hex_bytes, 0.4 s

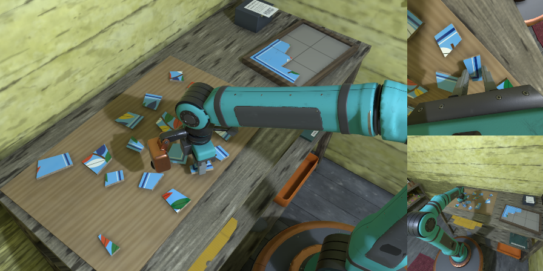R -9 811 591, 0 100 0, 36 0 -93, 29. Camera 856, 0 76 65, 100 0 0

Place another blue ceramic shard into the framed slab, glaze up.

92076E7037FC8037A2C5C
